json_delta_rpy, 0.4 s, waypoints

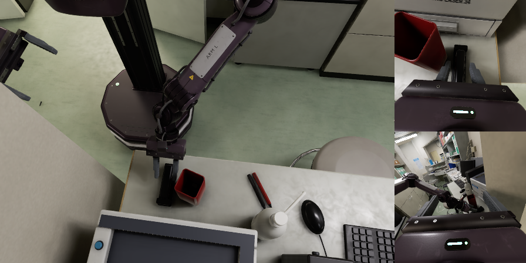R 431 26 407, 32 94 -12, 91 -34 -24, 110. L 544 289 67, 68 -1 -74, -2 -100 0, 46. Camera 748 452 902, -39 -9 -91, -13 99 -4

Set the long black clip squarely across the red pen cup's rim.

{"right": {"position": {"x": -0.1, "y": -0.2, "z": 0.0}, "rotation": {"roll": 0.1, "pitch": -0.1, "yaw": 0.0}}, "left": {"position": {"x": 14.3, "y": 0.7, "z": -40.4}, "rotation": {"roll": 0.0, "pitch": 0.1, "yaw": 0.4}}}
